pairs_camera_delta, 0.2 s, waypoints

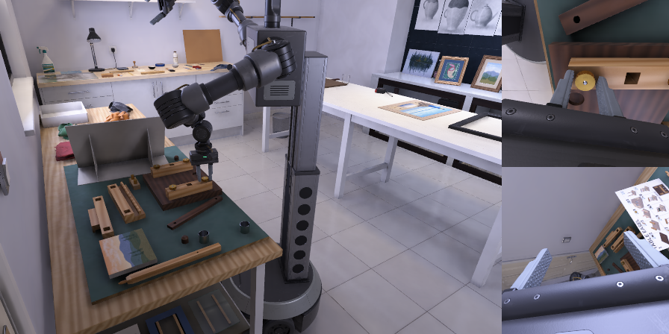R -446 -694 1463, -53 74 -40, -8 43 90, 110. L -194 45 1386, -2 90 44, -95 12 -29, 35. Base. Camera 736, 1 -90 -43

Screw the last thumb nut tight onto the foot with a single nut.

R: position x=+0 y=+0 z=+0 | L: position x=+0 y=+0 z=+0 rotation rx=+0.4 ry=-26.8 rz=-13.5 | base forward=+0 left=+0 turn_left=+0.0
